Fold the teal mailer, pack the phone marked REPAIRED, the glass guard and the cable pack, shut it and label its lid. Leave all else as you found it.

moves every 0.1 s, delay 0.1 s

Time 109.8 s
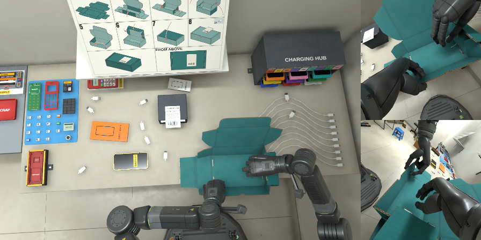C578 R571772258488599499401488493008t515535625i523558625m506559625r490540566l479539559e638758205 L542778238532593482506479402015t515469625i524439625m506439626r490460566l479461560e453751213

L500498502t500501499i500505500m500499499
L499499502i500505500
L499498503t500501500i500505500
L499499503i500505500
L499498503t501494499i499503499m500503499
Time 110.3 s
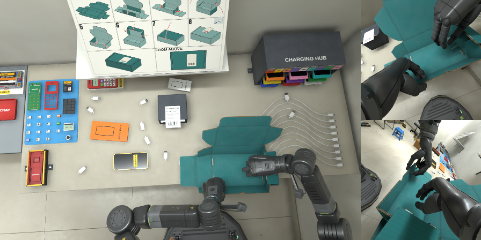C578 R571772258488599499401488493008t515535625i523558625m506559625r490540566l479539559e638758205 L542778239532593482506479402012t515469624i524446626m506438625r490460566l479461560e453750214

L499499501t502482494i498507496m499508497r500500497l500500498
Lt503471488i496512493m499513494l501500497
Lt503472488i496514493m499513494r500500497
Lt503477490i496515493r500500497l501499497
Lr500500497
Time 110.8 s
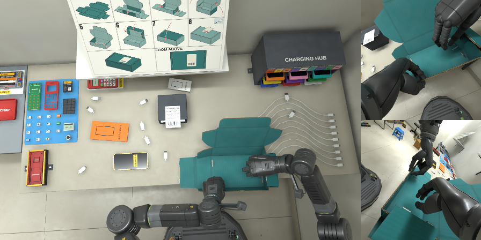C578 R571772258488599499401488493008t515535625i523558625m506559625r490540566l479539559e638758205 L542778240532593482506479402000t514461622i521448624m506444623r490460563l479461557e453750214

Li499517493m500510496l500500498
Ri500501500 Lt505478491i502516493m500508497r500500498l500500498
R499495499498505499500t500494500i500506500m500506500 Lt503489496i501508496m500504498r500500499l500500499
R499490499496513499500t500489500i500512500m500511500 Lt499500500i495499500m499499500r500500501l500500501
R499484499494520499500t500484500i500516500m500516500 Lt498500500i494497500m500498500
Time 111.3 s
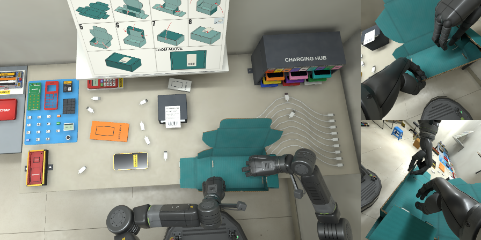C578 R571771258488599498401488497014t515532625i523561625m506561625r490540566l479539559e638758205 L542778240532593482506479402000t514463623i522450624m506446623r490460560l479460554e453750214

R499483499493524500500t500487500i500513500m500513500 Lt499501500i496497500m500497500
R499482498492525500500 L499495499t500501499m500496500
R500483496492527500500 L499488499t500503499i499495500m500495500r500500501
R501483492492528499500 L500477499t502511501i500487501m500488502r500500502l500500502
R502485489491529499500 L500469499t502519501i502484501m500485502r500500503
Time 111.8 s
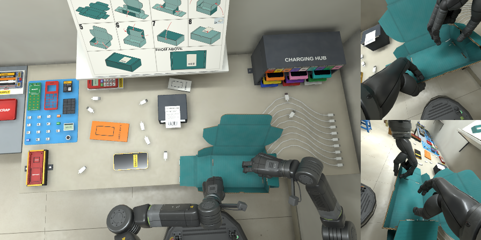C578 R571764257486599491408491538043t515518625i523576625m507576625r490540566l479539559e642757203 L542776240532593482506479402008t513466622i517445624m506441622r490460562l479460556e453749214

R502487485490530499500 L499471502502505500500t502520501i503481501m500484502r500499503
R502490483490531499500 L498481507503512501500t501518501i504479501m500483502r500500502l500500502
R501492481490531499500 L497492511504519501500i503484501m500487501r500500502e488486502
R501495479490531500500 L497495514505523501500i504490500
R499498477490531500500 L497498514506525502500l501500501
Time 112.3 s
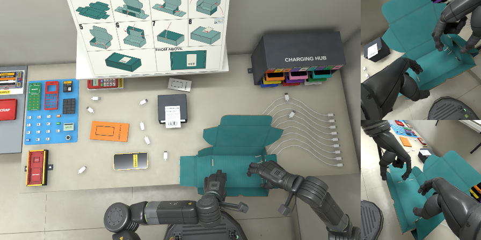C578 R573759250482597484437501578044t515517625i523576625m507577625r490540566l479539559e646756199 L542766243527594481490483402059t515491624i521417626m506417626r490460566l478461559e452743217

R498500477490531499500e497505496 L498499516507527502500
R495502478490531499500e493506501 L499502516507529502500
R494504480490531499500e496500506 L499503517508530502500
R492507483491527499500e501493508 L499506516508530502500
R493508486493521499500e504490507 L499508515508531502500
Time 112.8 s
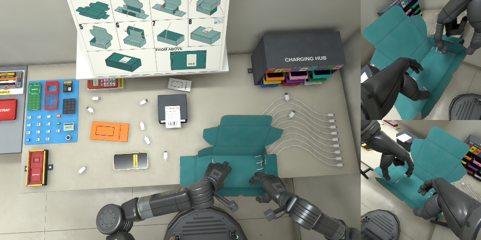C578 R571760239473594480483516597044t515517625i523576625m507577625r490540566l479539559e646757197 L541767251515597482447492415062t515492625i524415625m506415625r490460566l479461559e447739217

R492510489496513500500e502494503 L499511514507531502500
R492512492 L499513512507531502500
R493513496 L500514509508530502500
R493513498 L500514507508530502500
R495510499 L500514504507529502500
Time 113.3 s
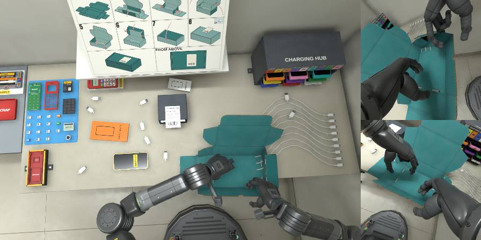C578 R568766236470593480498520598044t515517625i523576625m507577625r490540566l479539559e647756198 L541774257503599489413497451062t515492625i524415625m506415625r490460566l479461559e448738218

L500514503507527502500
L500514502506524501500
L500513501506522501500
L499512500504516501500
R499499498 L499512499502509501500
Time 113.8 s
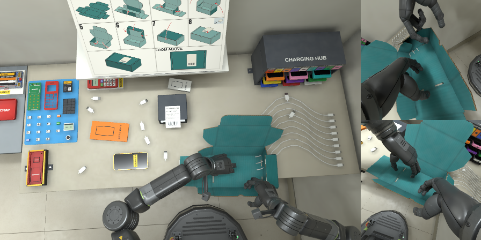C578 R567768236470593480498521598044t515517625i523576625m507577625r490540566l479539559e646757197 L541780260498600499401498489062t515492625i524415625m506415625r490460566l479461559e452739219

R499506500 L499512498
R499517502 L499512499
R500527503 L499512499
R500530504 L500512499
R500523503 L499512499m500498500
